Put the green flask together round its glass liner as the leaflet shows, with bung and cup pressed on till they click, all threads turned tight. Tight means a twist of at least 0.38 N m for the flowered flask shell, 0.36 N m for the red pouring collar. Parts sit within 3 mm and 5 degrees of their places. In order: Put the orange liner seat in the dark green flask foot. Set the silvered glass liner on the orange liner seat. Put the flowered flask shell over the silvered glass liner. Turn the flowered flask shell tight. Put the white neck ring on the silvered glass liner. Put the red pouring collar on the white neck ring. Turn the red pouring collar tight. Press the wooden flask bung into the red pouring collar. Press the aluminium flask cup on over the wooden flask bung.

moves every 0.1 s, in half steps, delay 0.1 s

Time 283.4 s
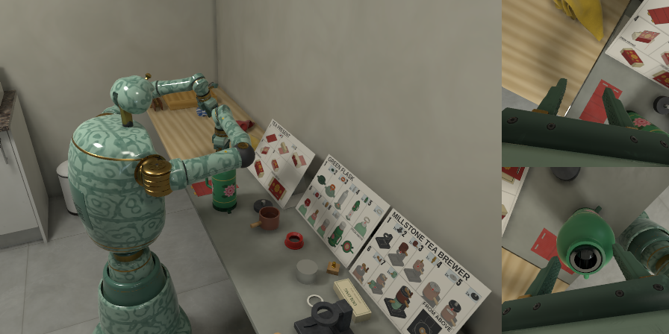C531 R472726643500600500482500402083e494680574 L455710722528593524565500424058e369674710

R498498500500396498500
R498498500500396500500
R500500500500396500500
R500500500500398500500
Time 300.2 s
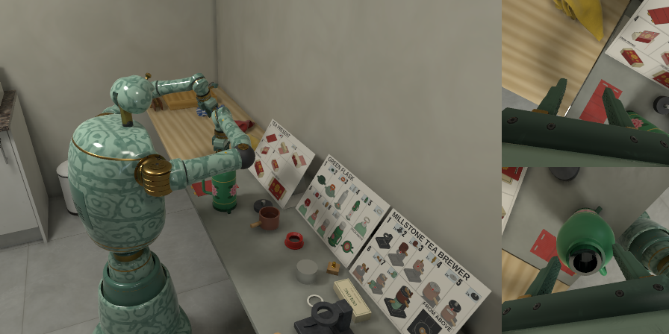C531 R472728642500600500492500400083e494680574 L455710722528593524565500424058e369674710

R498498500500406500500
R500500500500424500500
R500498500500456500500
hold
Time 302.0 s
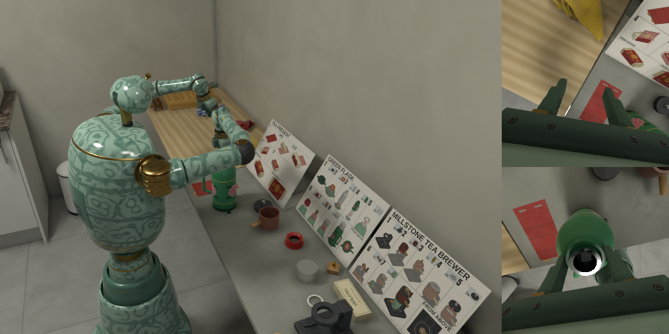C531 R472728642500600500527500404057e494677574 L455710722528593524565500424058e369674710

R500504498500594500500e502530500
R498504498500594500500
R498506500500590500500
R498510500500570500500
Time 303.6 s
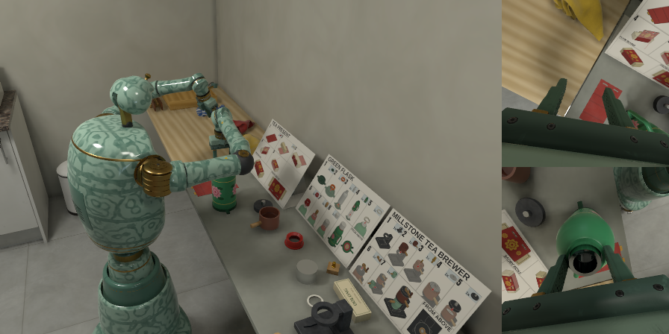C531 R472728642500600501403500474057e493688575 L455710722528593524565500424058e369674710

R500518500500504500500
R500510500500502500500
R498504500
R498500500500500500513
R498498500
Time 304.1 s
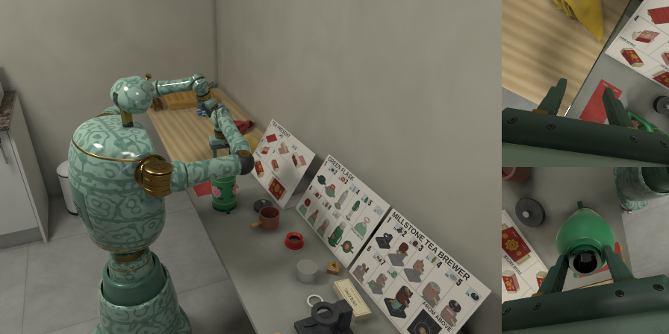C531 R472728642500600501403500474057e493688575 L455710722528593524565500424058e369674710

hold
hold
hold
hold
R500484500
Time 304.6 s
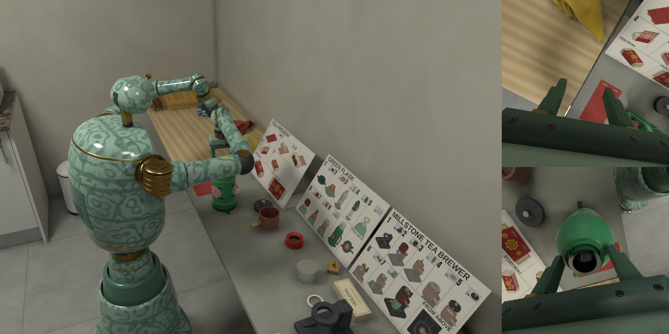C531 R472728642500600501403500474070e493688575 L455710722528593524565500424058e369674710

R501468496
R509456483500498500500
R520452467498494500500
R535470439496490499500
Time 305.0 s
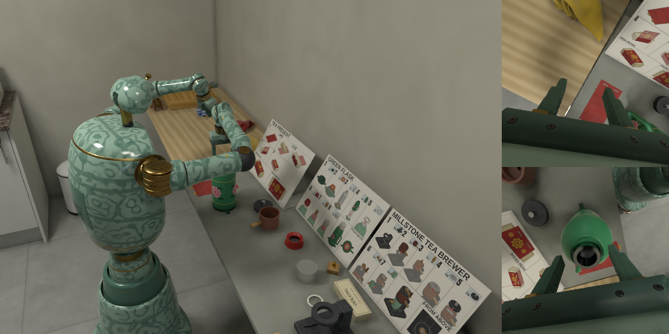C531 R474719639500600501404500472070e495682572 L455710722528593524565500424058e369674710

R551494415494486497500
R557508404492486497500
R557514404492486499500
R557518404492486499500
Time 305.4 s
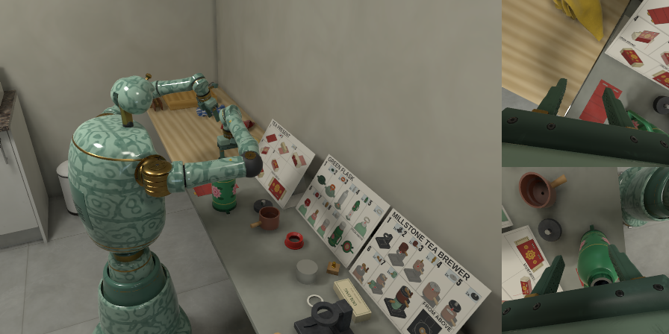C531 R484719622502600497407501463070e500680558 L455710722528593524565500424058e369674710

R557518404492486497503e512506407
R557518404492484497500
R557522404492484497500
R557524404492486497500
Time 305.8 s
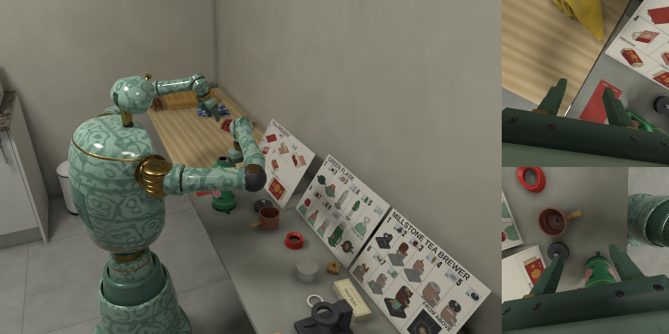C531 R498724598505600492413501451073e503681531 L455710722528593524565500424058e369674710

R556522406492486497500
R556522406495486495500
R556524406495486495500
R556526406493486495500
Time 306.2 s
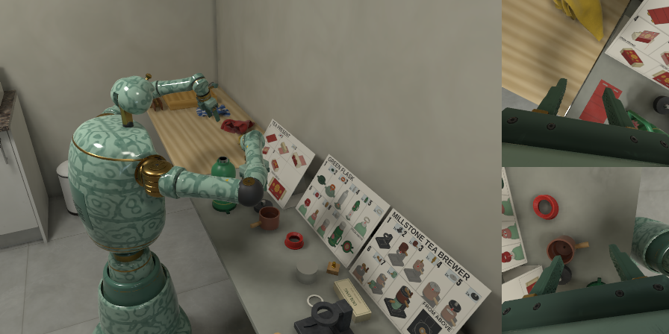C531 R509729580508599490418501443073e500681516 L455710722528593524565500424058e369674710

R556526408493486495500
R556528408495486495500
R556528408495486495503
R556530408495484495500
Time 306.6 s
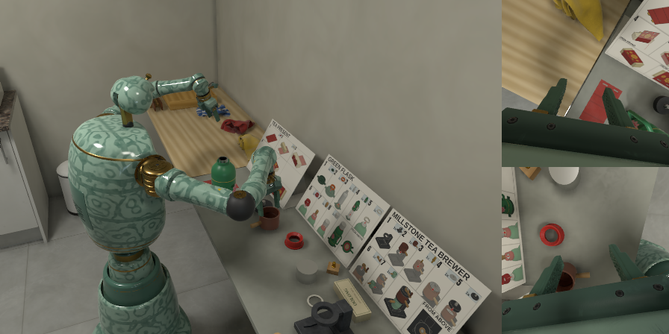C531 R523736556513598486425501433076e491683496 L455710722528593524565500424058e369674710

R556530410495484495500
R556530410495486495500
R556532410495486493500
R556534410495486493500
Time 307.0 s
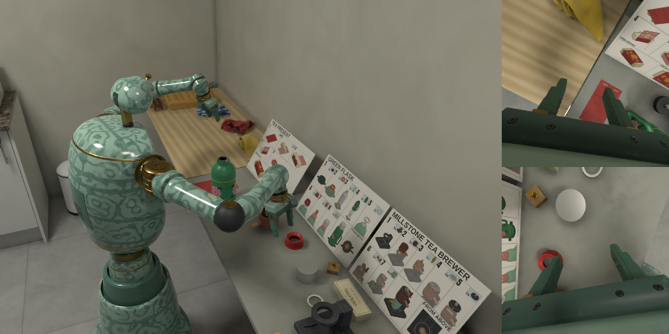C531 R534742539517597485433500426076e486684488 L455710722528593524565500424058e369674710

R556536410495486493500
R555538412495486493500
R555542414495486493500
R553544416497486493500
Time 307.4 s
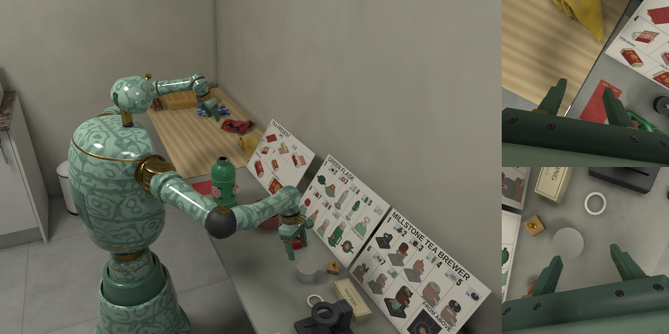C531 R546751519523596483442500419076e480685482 L455710722528593524565500424058e369674710

R553548418497486493500
R550558423497486491500
R544568434497486491500
R529578458497488493500
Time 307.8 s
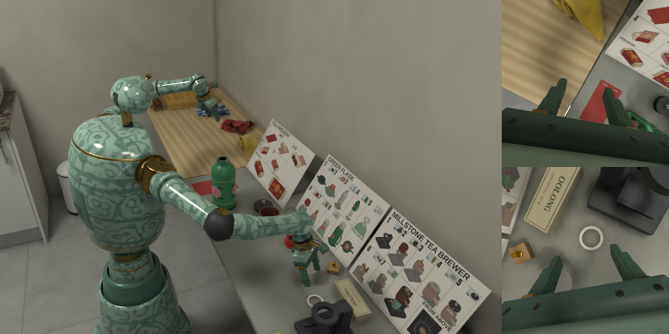C531 R559765499530594484452500412076e480687482 L455710722528593524565500424058e369674710

R514582480499494496500e520518524
R505568495e518516523
R502542502e511512516
R499522504e505504509
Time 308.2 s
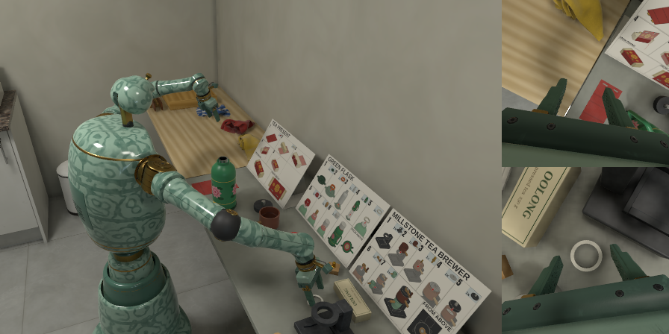C531 R561778496532593484455500411076e483690486 L455710722528593524565500424058e369674710

hold
hold
R498500502
hold
hold
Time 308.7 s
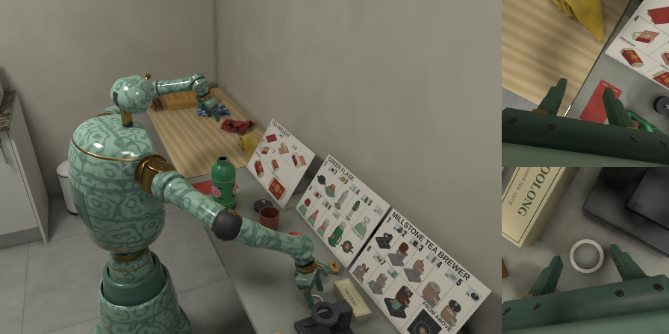C531 R561780496532593484454500411076e484691487 L455710722528593524565500424058e369674710

hold
R500500502
hold
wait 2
R498508500500498500500
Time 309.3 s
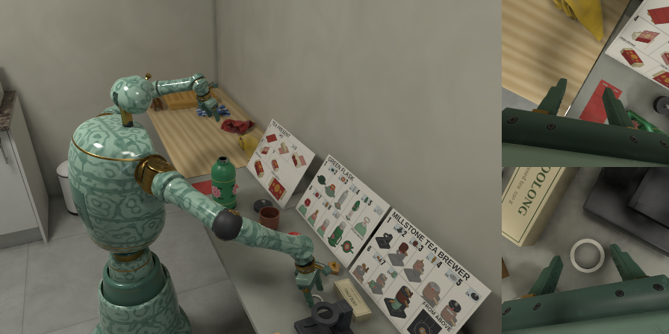C531 R561780497532593484454500411076e484691487 L455710722528593524565500424058e369674710

R498516498
R500518498
R500516498
R498510498
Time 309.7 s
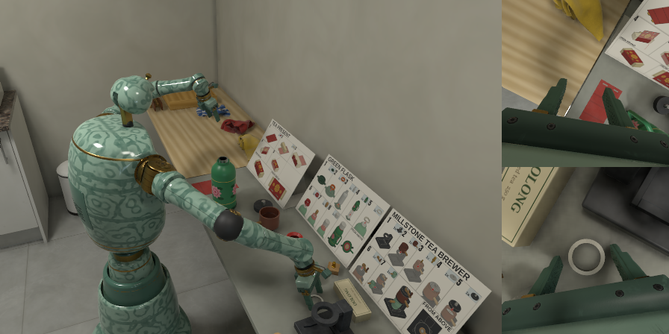C531 R561783496532593484455500411076e485692488 L455710722528593524565500424058e369674710

hold
hold
R500498500500500500494
hold
R500498500500500500494
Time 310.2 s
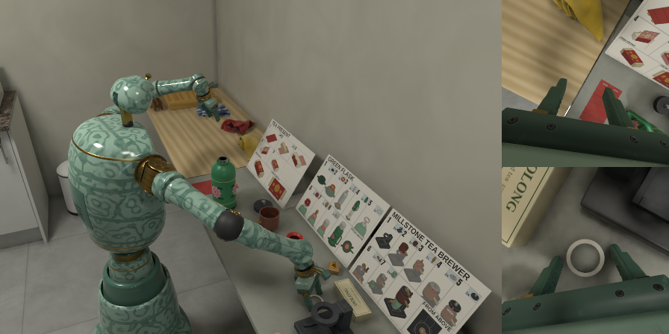C531 R561784496532593484455500411070e485692489 L455710722528593524565500424058e369674710

hold
R500500500500500500494
hold
R498498500500500500494
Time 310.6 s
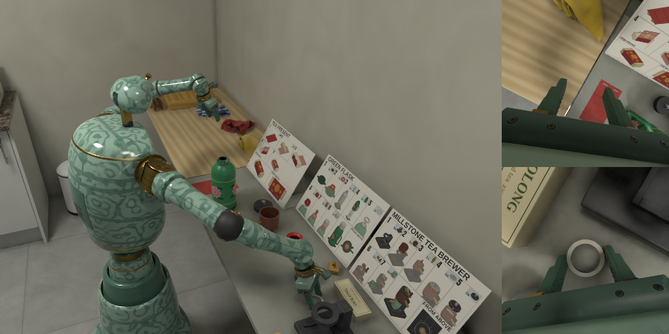C531 R561784496532593484455500411059e486693489 L455710722528593524565500424058e369674710

R498498500
R500498500500500500494
hold
hold
R498500500
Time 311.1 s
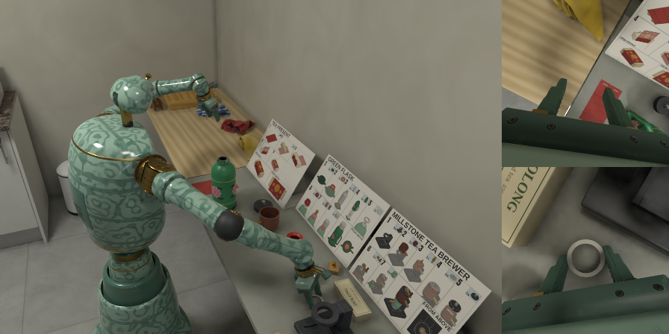C531 R561784496532593484455500411056e486692489 L455710722528593524565500424058e369674710

hold
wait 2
R500484500
R497466504500496500500
R491444515500488500500
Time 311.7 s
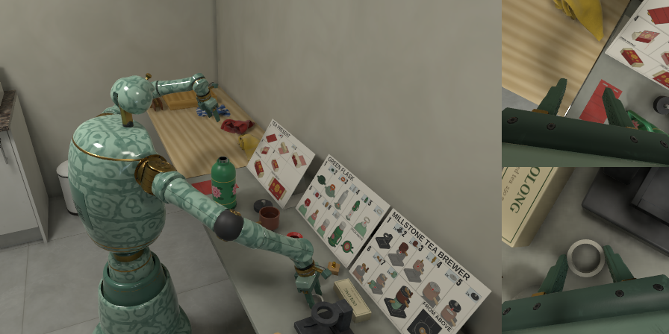C531 R561782496532593484456500410056e485692488 L455710722528593524565500424058e369674710

R483426528500482500500
R474422544500478500500
R464426559500474500500
R458432570502474500500
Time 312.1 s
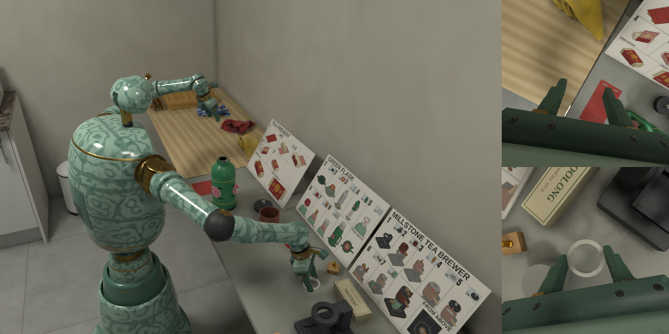C531 R556767504534593489469500405056e479687481 L455710722528593524565500424058e369674710

R455438574502474502500
R454444577500474502500
R452448581500474500500
R449450583500474500500
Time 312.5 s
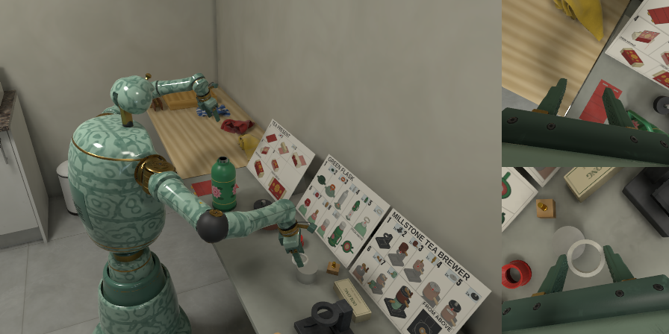C531 R545752523536593496491500400056e474684477 L455710722528593524565500424058e369674710

R449454585500472502500
R449458585502472502500
R449460587502474502500
R447462586500474502500
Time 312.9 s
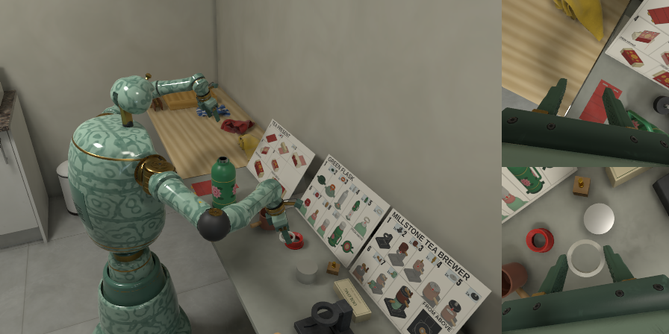C531 R534743542536593504511500401056e477683479 L455710722528593524565500424058e369674710

R446462588500474500500
R446464588500474500500
R445466588500472502500
R446466588502472502500e539490543
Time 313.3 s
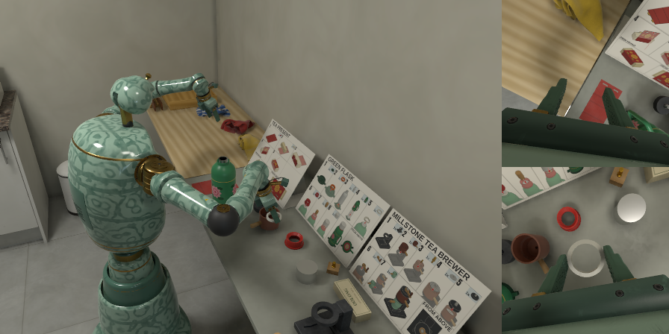C531 R524736559535593510528499404056e482684484 L455710722528593524565500424058e369674710

R447468586502474500500e540488551
R445468586500474500500
R445472588500474502500
R446472588500474500500
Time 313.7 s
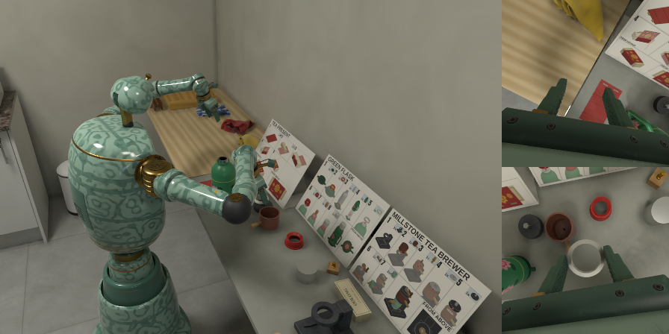C531 R511728581531593517549500413056e493681499 L455710722528593524565500424058e369674710

R445472586502474500500
R445472588502474500500
R445474588500474500500
R443478588500474502500
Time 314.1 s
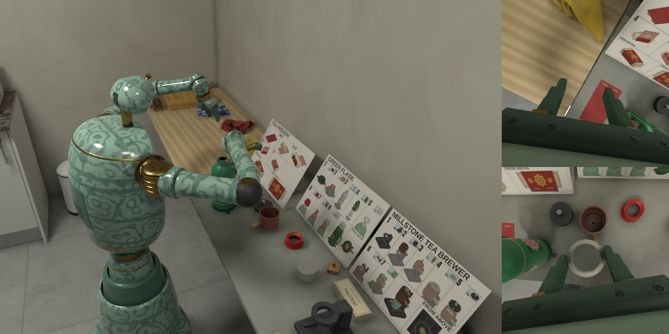C531 R499722601527593523565499424056e501679519 L455710722528593524565500424058e369674710

R445478588502474502500
R445478588502474500500
R443480588502474500500
R443484588502474500500
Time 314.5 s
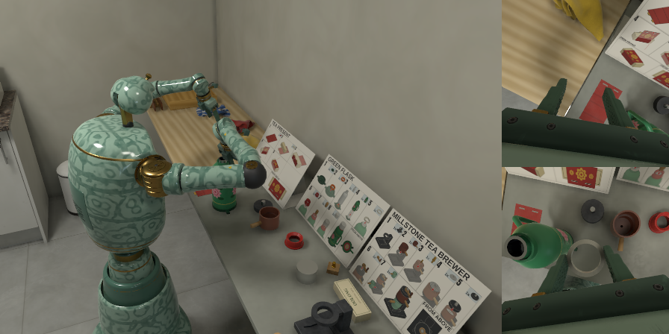C531 R486718620522594528579500439056e503676540 L455710722528593524565500424058e369674710

R445488588502474500500
R445492584502476500500
R451498575502478500500
R467508553502484498500
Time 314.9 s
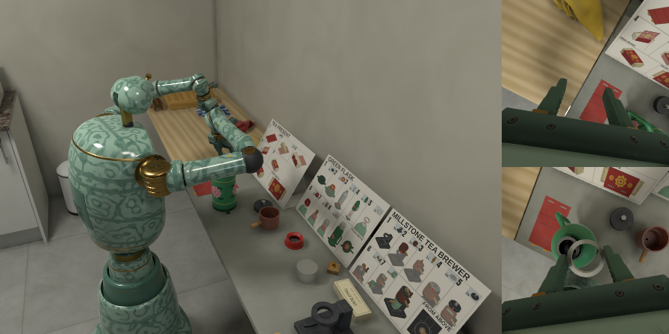C531 R474716639516594531589500454056e500674559 L455710722528593524565500424058e369674710

R481514529502490500500
R492510511
R500502502500498500500
hold
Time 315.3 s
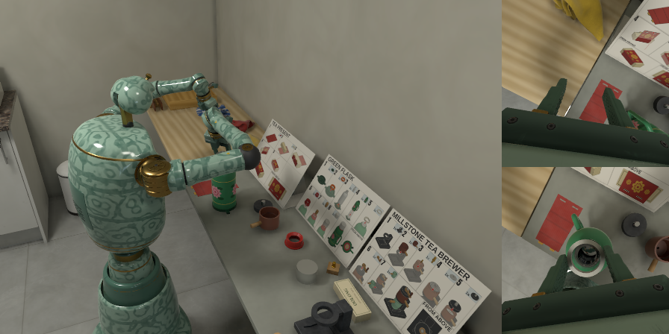C531 R472718643514594532591500459056e499676563 L455710722528593524565500424058e369674710

hold
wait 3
R498500498
hold
R500498498
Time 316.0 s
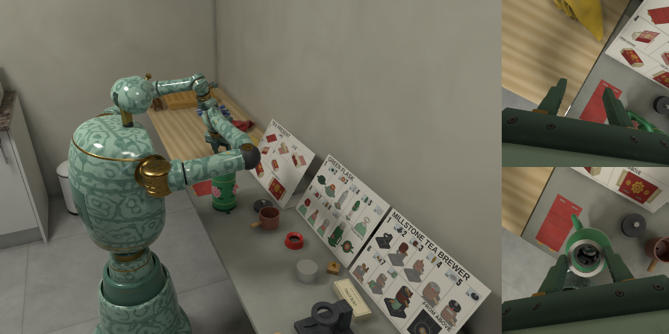C531 R472718643515594532591500459056e499675563 L455710722528593524565500424058e369674710

R500498498
hold
R500504500
R500514502
R500520502
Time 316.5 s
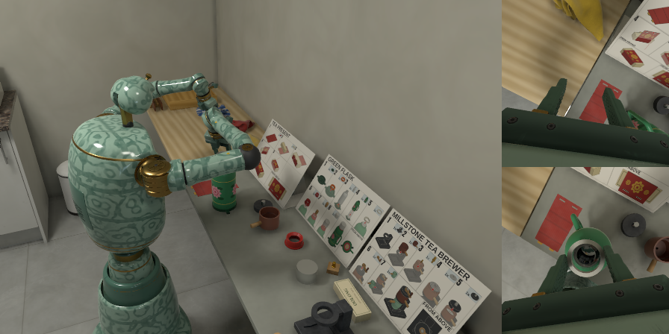C531 R472719643515594532591500459056e499676563 L455710722528593524565500424058e369674710

R500518500502500500500
R498516498
R498514498
R500510500
